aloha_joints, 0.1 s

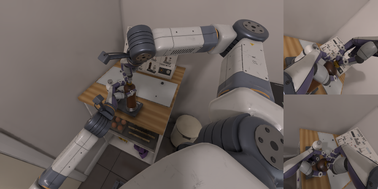R joints 111 64 -97 133 68 -87 82, 466 -240 1082, 0 0 -100, 97 -23 0, 2, tips 15 39 123, 24 57 125, 6 57 123, -10 41 57, -21 41 51. L joints 39 7 -67 104 -5 -32 129, 468 -244 1034, -3 -100 -8, -100 4 -1, 42, tips 16 -16 124, 25 -70 126, 7 -75 126, -10 -43 56, -22 -41 51. Torso joints 701. Base. Head -37 47. Camera 113 -46 1413, 55 -41 -73, -60 -80 0
[0.679, 0.127, -1.175, 1.815, -0.083, -0.553, 2.253, 0.44, 0.016, -0.016, 0.124, 0.025, -0.070, 0.126, 0.007, -0.075, 0.126, -0.010, -0.043, 0.056, -0.022, -0.041, 0.051, 1.935, 1.121, -1.697, 2.319, 1.186, -1.515, 1.434, 0.03, 0.015, 0.039, 0.123, 0.024, 0.057, 0.125, 0.006, 0.057, 0.123, -0.010, 0.041, 0.057, -0.021, 0.041, 0.051, 0.701, 0.000, 0.000, 0.000, -0.645, 0.820]

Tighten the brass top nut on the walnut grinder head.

[0.679, 0.126, -1.178, 1.811, -0.079, -0.558, 2.253, 0.28, 0.018, -0.044, 0.118, 0.022, -0.057, 0.122, 0.006, -0.057, 0.120, -0.010, -0.043, 0.056, -0.021, -0.041, 0.052, 1.929, 1.223, -1.680, 2.299, 1.264, -1.313, 1.050, 0.02, 0.015, 0.039, 0.122, 0.023, 0.057, 0.125, 0.006, 0.058, 0.124, -0.011, 0.043, 0.057, -0.021, 0.040, 0.052, 0.701, 0.000, 0.000, 0.000, -0.645, 0.820]
